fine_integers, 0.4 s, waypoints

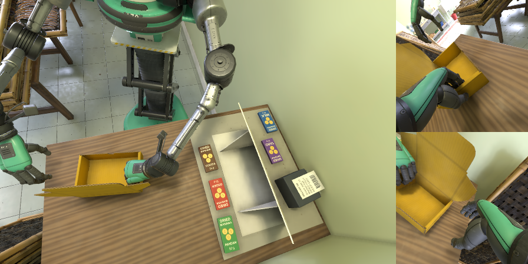R 608 -201 970, -3 14 -99, 93 37 3, 67, tips 15 6 124, 21 88 125, 4 87 125, -12 88 121, -27 88 109. L 577 81 888, -1 0 -100, -9 100 0, 8, tips 18 -37 124, 23 -62 126, 4 -60 125, -12 -58 121, -27 -58 109. Base. Camera 711 230 1606, -42 7 -91, -9 99 12
60772,-20085,97049,-16990,-25141,-1576,6697,1465,559,12436,2111,8779,12524,376,8732,12528,-1223,8831,12136,-2674,8839,10941,57728,8089,88804,1357,-31276,-53,843,1779,-3731,12380,2349,-6169,12589,359,-5979,12531,-1233,-5796,12087,-2737,-5760,10870,0,0,0

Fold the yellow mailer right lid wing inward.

61829,-19609,97360,-20602,-22205,-2312,6715,1473,569,12439,2115,8773,12527,381,8778,12528,-1219,8753,12180,-2704,8992,10935,57534,4475,93762,4754,-30976,9,2704,1576,-2601,12381,2154,-6762,12569,356,-6778,12527,-1234,-6684,12136,-2734,-6930,10873,7,-3,1
